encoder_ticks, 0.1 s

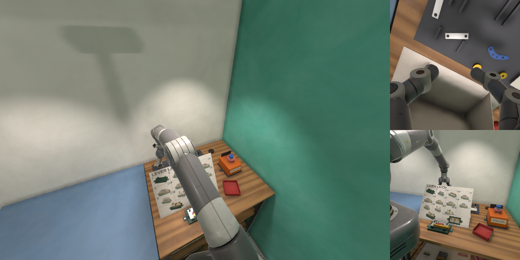R joints -25 59 -7 59 -18 79 43, 713 253 156, -5 -5 -100, 70 -72 0, 50, tips 0 -38 176, 30 125 157, 0 35 178, -30 125 157. Torso joints 820. Base. Camera 28 144 908, 82 -13 -56, -15 -99 0
1763,2714,1971,2714,1846,2949,2535,50,0,-38,176,30,125,157,0,35,178,-30,125,157,820,0,0,2048

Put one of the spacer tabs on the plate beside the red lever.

1766,2799,1976,2642,1852,2932,2531,50,0,-38,176,30,125,157,0,35,178,-30,125,157,820,0,0,2048
